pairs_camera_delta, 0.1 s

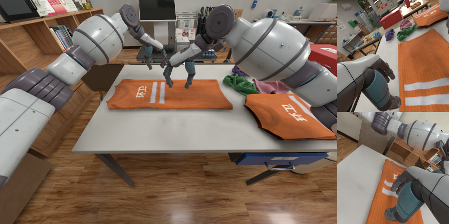R 48 -131 519, 0 70 72, -98 -15 15, 54, tips 21 21 153, 30 95 155, 6 95 155. L -72 -281 678, 0 70 71, -93 26 -26, 54, tips 21 -21 153, 30 -95 155, 6 -96 154. Base. Head 0 46. Camera 1217, 0 -70 -72

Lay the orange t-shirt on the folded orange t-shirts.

R: position x=-12 y=+9 z=+8 rotation rx=+0.0 ry=-2.4 rz=-2.4 grip=+1 thumb thumb_x=+0 thumb_y=+0 thumb_z=+0 index index_x=+0 index_y=+0 index_z=+0 middle middle_x=+0 middle_y=+0 middle_z=+0 | L: position x=+23 y=+8 z=+6 rotation rx=+0.0 ry=+4.5 rz=+4.7 grip=-1 thumb thumb_x=+0 thumb_y=+0 thumb_z=+0 index index_x=+0 index_y=+0 index_z=+0 middle middle_x=+0 middle_y=+0 middle_z=+0 | base forward=+0 left=+0 turn_left=+0.0
